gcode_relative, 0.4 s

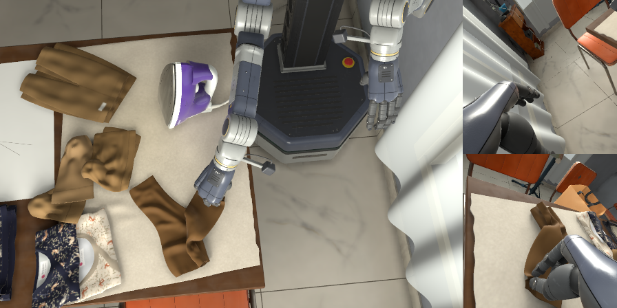R 580 -381 19, 3 -2 -100, 77 -63 3, 0, tips 16 39 125, 18 53 126, 6 44 68, -9 40 60, -21 39 55. L 428 -4 199, 0 0 -100, -100 0 0, 96, tips 15 12 123, 21 -106 124, 4 -106 125, -13 -107 122, -28 -104 102. Camera 946 -378 1320, -35 3 -94, 9 100 0

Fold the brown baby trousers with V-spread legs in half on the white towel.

T1 G91 G1 X-0.3 Y-0.7 Z2.7
T1 M100 (middle) 0.0 0.1 -3.7
T1 M100 (ring) -0.9 0.9 -1.5
T1 M100 (little) -0.5 0.8 -2.8
